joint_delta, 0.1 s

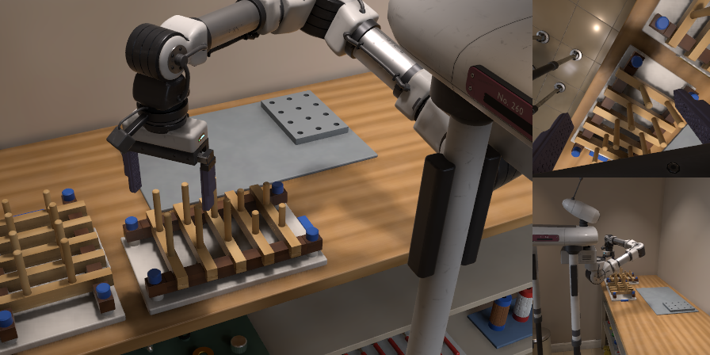R joints -15 111 -80 104 -67 95 -13, 392 439 226, 0 0 -100, 71 71 0, 110. Torso joints 654. Base. Camera -469 652 855, 76 -32 -57, -39 -92 0

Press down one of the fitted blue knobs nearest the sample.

done
